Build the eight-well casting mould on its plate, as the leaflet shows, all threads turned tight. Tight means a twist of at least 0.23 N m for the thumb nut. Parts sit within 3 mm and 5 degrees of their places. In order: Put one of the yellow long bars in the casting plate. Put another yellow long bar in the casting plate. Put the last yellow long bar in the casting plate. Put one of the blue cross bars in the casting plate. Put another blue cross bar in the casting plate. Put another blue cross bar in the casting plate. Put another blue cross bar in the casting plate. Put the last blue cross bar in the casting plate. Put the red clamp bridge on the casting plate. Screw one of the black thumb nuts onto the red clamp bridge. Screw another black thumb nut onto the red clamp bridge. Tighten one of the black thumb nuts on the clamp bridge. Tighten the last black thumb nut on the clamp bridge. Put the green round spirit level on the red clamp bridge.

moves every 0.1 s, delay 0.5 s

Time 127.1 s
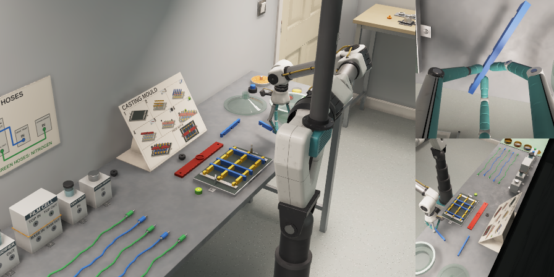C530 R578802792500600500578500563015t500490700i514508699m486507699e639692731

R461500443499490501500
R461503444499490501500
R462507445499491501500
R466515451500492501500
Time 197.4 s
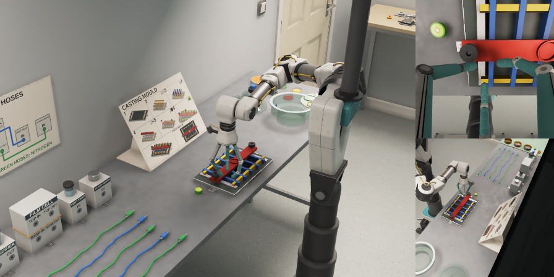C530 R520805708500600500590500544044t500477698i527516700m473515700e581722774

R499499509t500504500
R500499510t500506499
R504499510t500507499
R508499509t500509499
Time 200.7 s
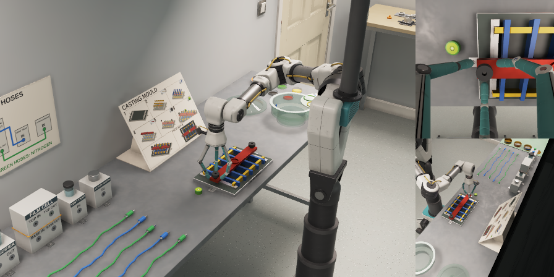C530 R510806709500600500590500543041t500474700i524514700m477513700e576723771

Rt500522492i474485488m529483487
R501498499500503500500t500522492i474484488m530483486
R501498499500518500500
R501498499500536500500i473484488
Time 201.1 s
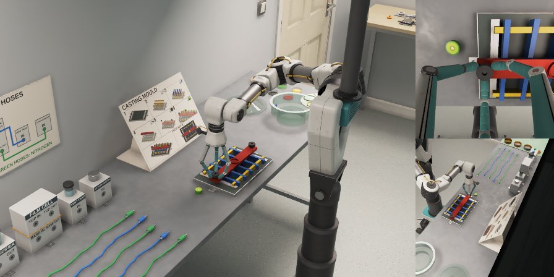C530 R510806709500600500590500543025t500481699i516509699m483510699e576723771

R500498499500550500500
R500498499500556500500i472486488m527481487
R500498499500557500500
R500498499501557500500
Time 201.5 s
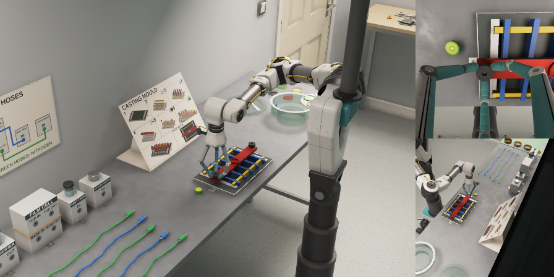C530 R510806709500600500592500539023t500482698i516508698m484510699e576723771

R500498499501550500500e503508499
R500498498501543500500
R500498499500537500500i471486487m527480486
R501498499500534500500t500523492i469485486m529478485
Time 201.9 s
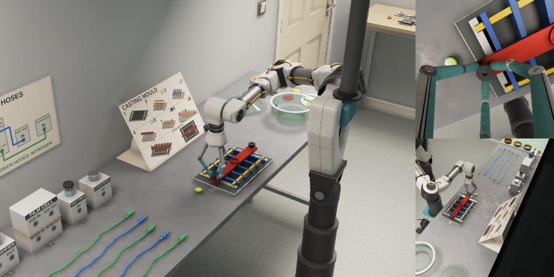C530 R510806709500600499598500481023t500483698i516508698m485510699e577727771

R500498499500533500500t500521492i471486487m527480486
R500498498500533500500
R500498498500534500500t500523492i469485486m530478485
R500498498500534500500m529478485
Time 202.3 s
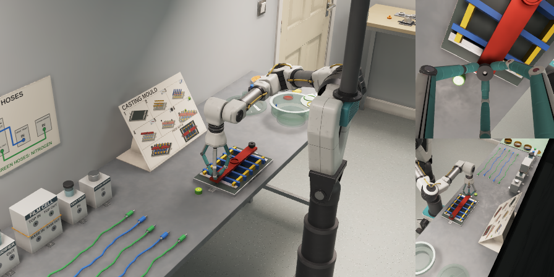C530 R510807709500600500575500434023t500483698i516508698m485510699e578730770

R500498499501533500500t500526490i465483483m533476482
R500498498501533500500t500530488i461481480m537473479
R500498498501533501500t500531487i459480478m538472477
R501498499500534501500
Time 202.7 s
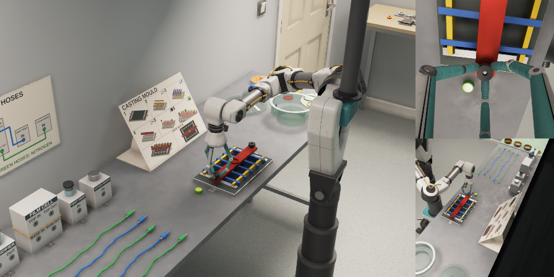C530 R510807709500600500545499411023t500483698i516508698m485510699e578733769

R501498499500534500500i458481478
R501498499500532500500i457483478m536470478
R501498498500526500500e501503499
R501498498500520500500
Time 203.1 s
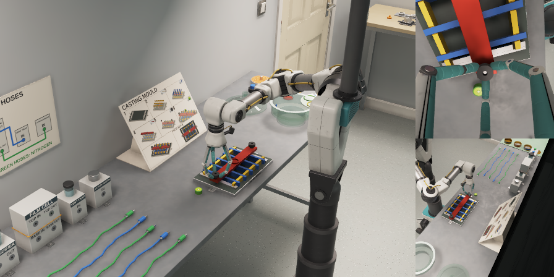C530 R510807709500600500509500400022t500483698i516508698m486510698e579735768

R501498498500515500500i456484478m534468478
R501498498500512500500
R501498498501511500500i455485478
R501498498500511500500
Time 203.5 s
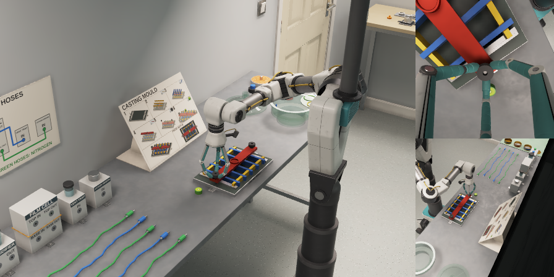C530 R510807709500600500474500404022t500483698i517507698m487511698e580738768

R501499498500500500500i455486478m533467478
hold
hold
Ri455486478m533466478
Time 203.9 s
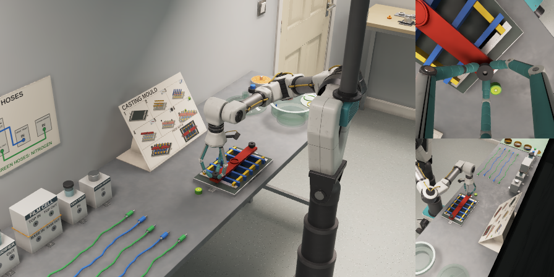C530 R510807709500600500460500409022t500483698i517506698m487511698e580738767

hold
Rt501530488i458484479m535470478
R500498499t500514495i478493492m517485492
R500497499t500499500i500500501m500500501
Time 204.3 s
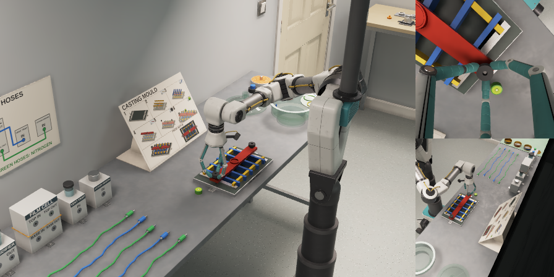C530 R510807709500600500460500408022t500483698i516507698m486510698e580739767

R500496499i501501500m499500500
Rt500499500m498500500
R501497499t500499500i500501499m498500499
R501497498t500497500i501502500m498501500
R502490501t500493500i505505500m494502500
R505481505t500494501m493502501
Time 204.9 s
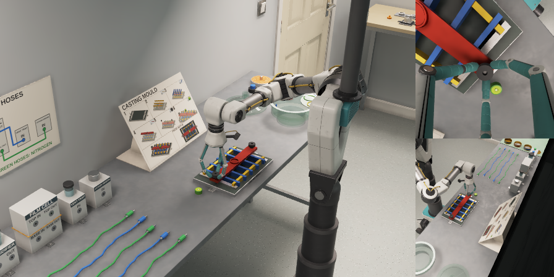C530 R510806709500600500460500408027t500481698i519508699m485512699e580738767

R513474518501493500500t500496501
R525474533500483500500i501501501
R535480548500471500500
R541487555500461500500
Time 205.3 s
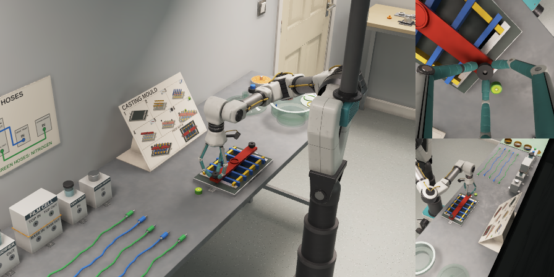C530 R510805709500600500460500409034t500476698i521511699m481513699e580738768

R542493558500455500500t500499501
R542496559501452500500
R542498559501459500500i500501500
R543499558501470500500
